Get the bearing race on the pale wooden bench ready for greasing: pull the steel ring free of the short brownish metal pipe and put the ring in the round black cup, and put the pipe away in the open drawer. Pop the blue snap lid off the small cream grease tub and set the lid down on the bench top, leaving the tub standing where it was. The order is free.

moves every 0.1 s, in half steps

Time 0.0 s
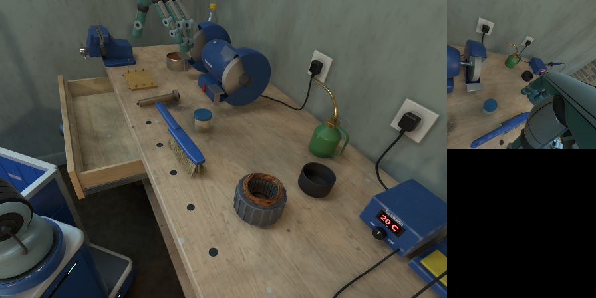C539 R467551417500600500595500470115t518487647i525624648m505625649r485625645l467623622e375510334

hold
R516518503500506498500t500503501i500496501m500496500r500496500l500497501
R541544509498514498500t500507501i500493501m500493500r500493500l500495503
R565572514497524495500t500510501i500491500m500490500r500491500l500493503
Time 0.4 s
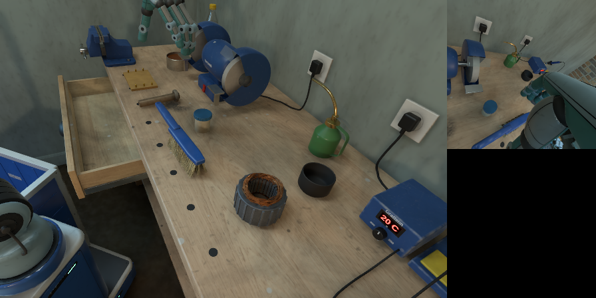C539 R470554418501600500594499466108t518493648i525618650m505619649r485619645l467619624e376510335

R578586516495528495500t500510500i500491500m500490500r500490500l500494503
R580590517495530493500t500510500i500491500m500490500r500490500l500495502
R582590517496530491500t500510500i500495500m500495500r500490500l501495502
R580592517496530491500t500504500i500496500m500495500r500495500l501493503
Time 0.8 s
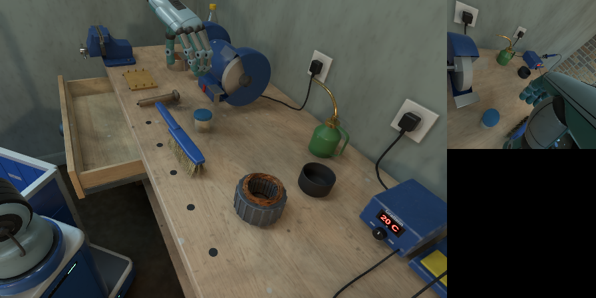C539 R482567420503600497588496453086t518504648i525608649m505609649r485608645l467612627e384510346

R574590518498530491500t500503500i500496500m500495500r500497500
R563590513497524493500t500504500i500498500m500499500
R547588510499516496500t501523499i500489500m500495500
R529586506498508498500t500500499i500499500m500499500
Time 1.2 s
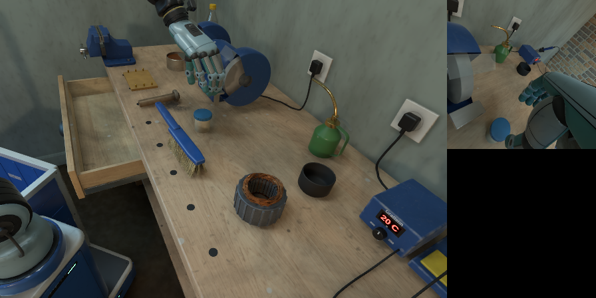C539 R493583423506600495580492440065t519519648i525600650m505603649r485605645l468607630e393512357

R514584503t500494500m500499500
R504566501
R500542500
hold
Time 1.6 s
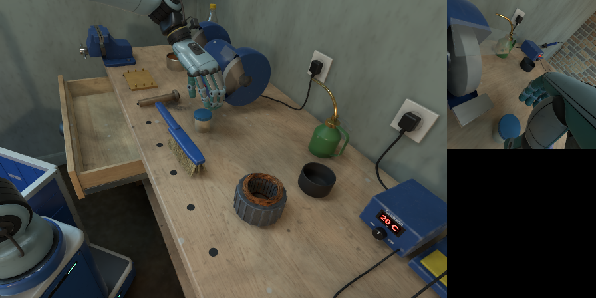C539 R495593423507600495579491440078t518508648i525604649m505603649r485605645l468607630e396514360

hold
hold
R500504500
R496520499
R494540499
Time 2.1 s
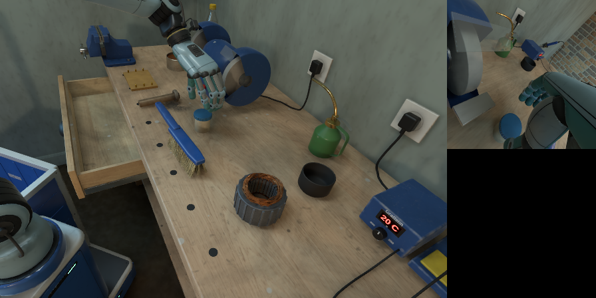C539 R495594423507600495579491440078t518508648i525604649m505603649r485605645l468607630e396514360

R492554498
R495556497
R496554499
R498554500
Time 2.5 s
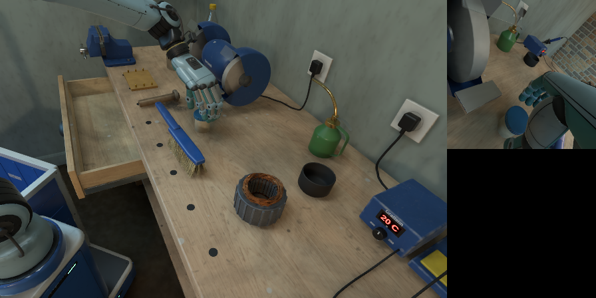C539 R494604422507600495579491440078t518508648i525604649m505603649r485605645l468607630e397515361

R500552500
R500548500
R500534498
R500520500
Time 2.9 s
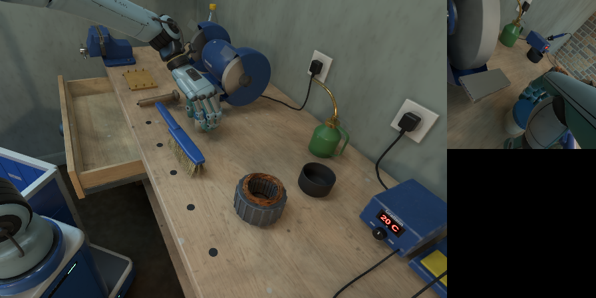C539 R494611423507600495579491440078t518508648i525604649m505603649r485605645l468607630e398516363

R500506500
Rt500501500i500499500m500498500r500498500l500499500
Rt500504500i500496500m500495500r500495500l500496500
Rm500495500r500495500l500496500
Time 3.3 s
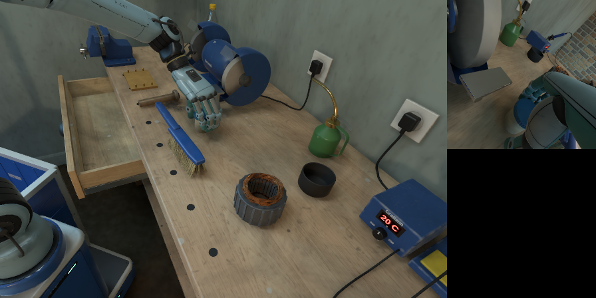C539 R494612423507600495579491440075t518510648i525602649m505601649r485602645l468604630e398516363

Rt500503500i500496500m500495500r500495500l500495500
Rt500503500i500496500m500495500r500495500l500495500
Rt500503500i500495500m500495500r500495500l500495500
Rt500504500i500495500m500495500r500495500l500496500
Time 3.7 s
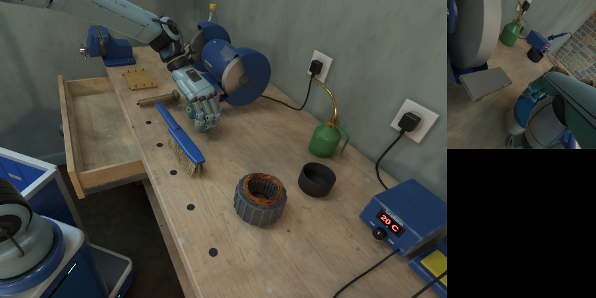C539 R494612423507600495579491440063t518514648i525596649m505594649r485595645l468597630e398516363

Rt500504500i500495500m500495500r500495500l500495500
Rt500504500i500495500m500495500r500495500l500495500
Rt500504500i500495500m500495500r500495500l500495500
Rt500505500i500494500m500495500r500495500l500495500
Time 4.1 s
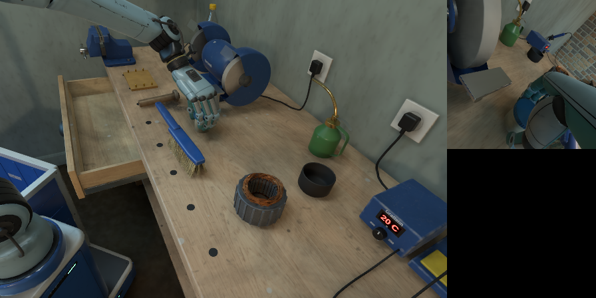C539 R494612423507600495579491440052t518519648i525589649m505587649r485589645l468591630e398516363

Rt500505500i500494500m500495500r500495500l500495500
Rt500505500i500494500m500495500r500495500l500495500
Rt499505500i500494500m500495500r500495500l500495500
Rt499501500i500497500m500500499r500495500l500495500
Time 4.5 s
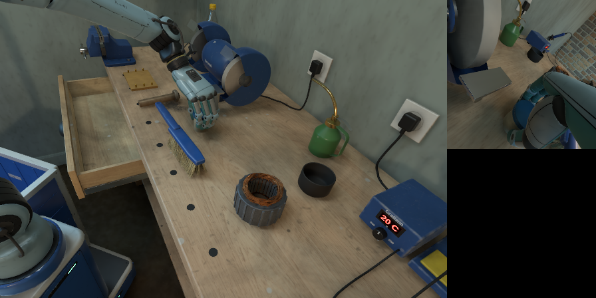C539 R494612423507600495579491440043t518523649i525583650m505583650r485583645l468585630e398516363

Rt501520495i500490497m500495498r500495500l500496500
Rt504540487i499481494m500490496l500497500
Rt506553477i499472490m500485495
Rt506550479
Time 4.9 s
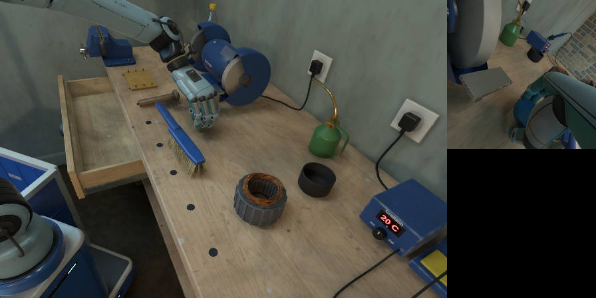C539 R494612423507600495579491440039t518528647i525584649m504584649r485578645l467580630e398516363

Rt506549479i499468489m501482494r500498500l500498500
Rt505549479
hold
hold
R500464500
